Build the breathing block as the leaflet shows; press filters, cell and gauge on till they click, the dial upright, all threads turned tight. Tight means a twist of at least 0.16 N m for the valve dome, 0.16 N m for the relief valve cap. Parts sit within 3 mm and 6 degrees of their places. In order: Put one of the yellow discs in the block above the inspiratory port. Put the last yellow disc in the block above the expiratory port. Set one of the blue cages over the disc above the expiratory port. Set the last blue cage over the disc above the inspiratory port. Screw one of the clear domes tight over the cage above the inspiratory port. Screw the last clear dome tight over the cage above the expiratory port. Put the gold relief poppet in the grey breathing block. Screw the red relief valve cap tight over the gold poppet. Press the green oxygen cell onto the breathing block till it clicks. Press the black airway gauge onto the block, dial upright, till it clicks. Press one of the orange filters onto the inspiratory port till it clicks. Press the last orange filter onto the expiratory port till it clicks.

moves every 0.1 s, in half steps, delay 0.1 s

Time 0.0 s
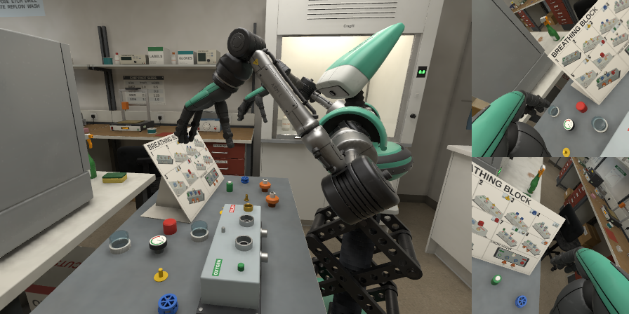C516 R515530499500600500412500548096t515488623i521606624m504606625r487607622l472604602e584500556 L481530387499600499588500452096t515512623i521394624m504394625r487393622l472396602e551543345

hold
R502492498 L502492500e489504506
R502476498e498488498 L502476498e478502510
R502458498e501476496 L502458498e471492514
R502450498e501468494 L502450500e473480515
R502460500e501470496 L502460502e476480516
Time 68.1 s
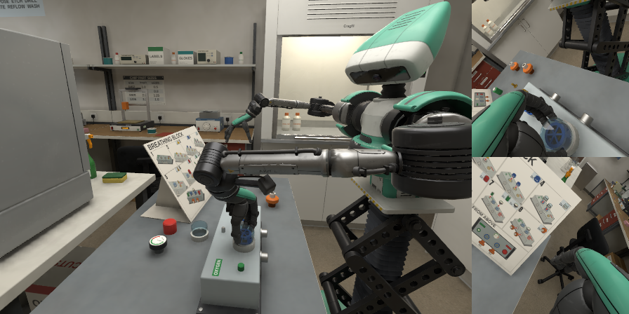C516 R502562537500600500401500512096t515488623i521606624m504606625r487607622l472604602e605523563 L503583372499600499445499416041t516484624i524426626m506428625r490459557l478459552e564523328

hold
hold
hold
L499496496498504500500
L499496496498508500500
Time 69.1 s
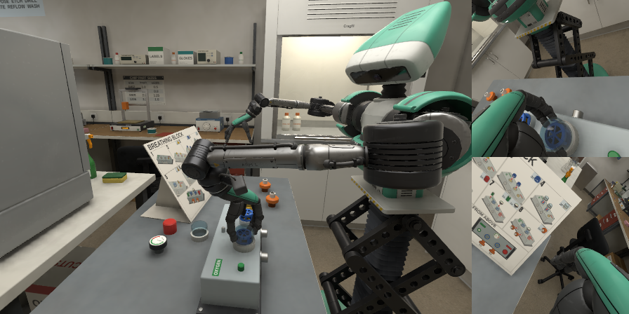C516 R503562537500600500401500512096t515488623i521606624m504606625r487607622l472604602e605523563 L503583372499600499419499442041t516483624i524426626m506428626r490458556l478458551e558523333

L498496498498556500500
L499496496498556500500
L499496496498556500500
L499496496498556500500e483486523
L499496496498556500500
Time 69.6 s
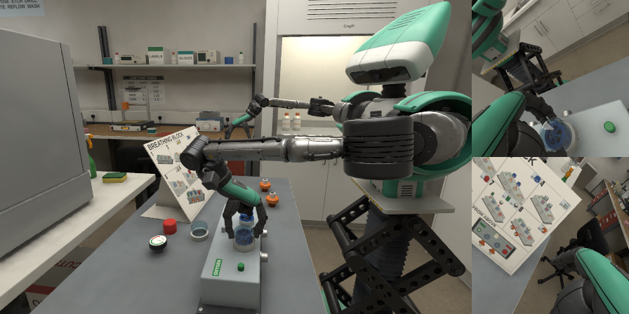C516 R503562537500600500401500512096t515488623i521606624m504606625r487607622l472604602e605523563 L503583372499600500401499485041t517483624i523426626m506428625r490458556l478458551e553522340

L499496496496558499500t498483497m500512496r500499500
L497496495496554499500
L497496495498536500500
hold
L498500498500500500500t494483496
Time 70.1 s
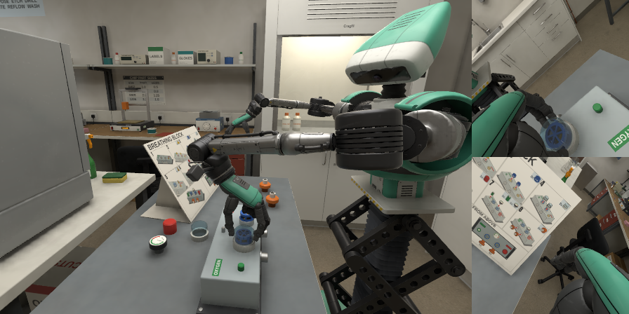C516 R503562537500600500401500512096t515488623i521606624m504606625r487607622l472604602e605523563 L504583372499600499403499524041t519484625i523426626m505429625r490457556l478458551e551520343

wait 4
Lt493483497i499512498m501510497
L498498500t497492499i500506499m501505499
L498492500t500501500i500499500m500500501
L498468500m500499500e502482500
L498446502500496500500t500502500i500499500m500499499e501462504
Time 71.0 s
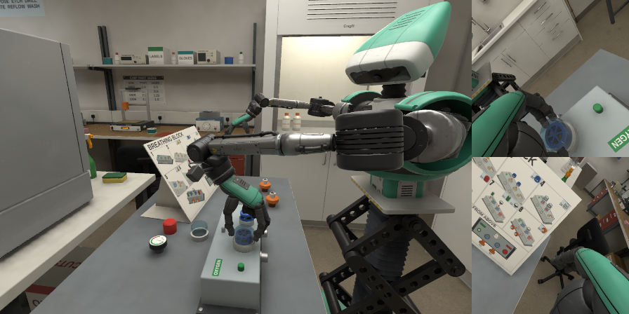C516 R502562537500600500401500512096t515488623i521606624m504606625r487607622l472604602e605523563 L504583372499600500403499523043t518485624i524425626m505428626r490457556l478458551e551520343

L489442512500476500500t500502500i500498500m500499499e495460515
L479456524500452500500t500504500i500495500m500495500r500501501l500501501
L467474534500434500500t498508500i500491500m500488500r500500503l500500503
L459488541500428498500t498505500m501490500r500501504l500501504
L454498544500426498500t498502500r500502507l501503504
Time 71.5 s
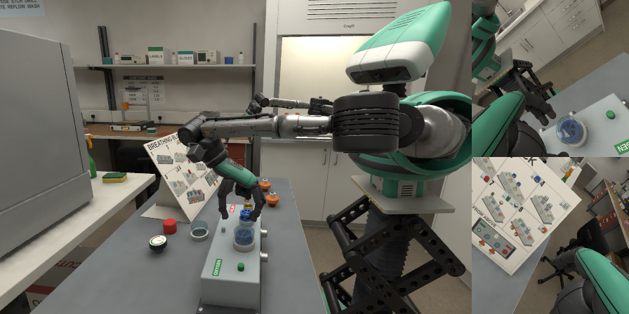C516 R503562537500600500401500512096t515488623i521606624m504606625r487607622l472604602e605523563 L500572376499600500400499495054t518489624i524419626m505422625r490458557l478459552e549515346

L454502548502424500500l501502505e485512525
L453506550502424502500t499499500r500501505e488508520
L451508551500424502500r500500502e490508518
L451514551500424500500r500500502l500500502e491514513
L451516551502424500500r500500501e498512502
